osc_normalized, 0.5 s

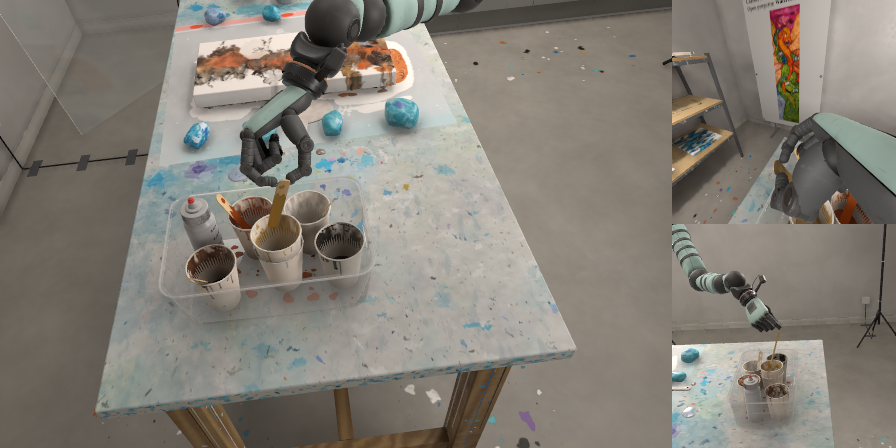R 782 30 1150, 37 51 -78, 84 -55 4, 6, tips 16 30 109, 22 57 109, 5 45 63, -12 43 56, -28 40 51. Base. Camera 1082 447 1637, -46 -48 -75, -67 74 -6

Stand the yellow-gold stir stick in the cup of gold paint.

[-0.017, -0.023, -0.256, 0.000, 0.000, 0.000, 0.99, 0.000, 0.000, 0.000, 0.000, 0.000, 0.000, 0.000, -0.006, 0.007, 0.000, 0.000, 0.007, 0.000, 0.000, 0.000, 0.000, 0.000, 0.000]
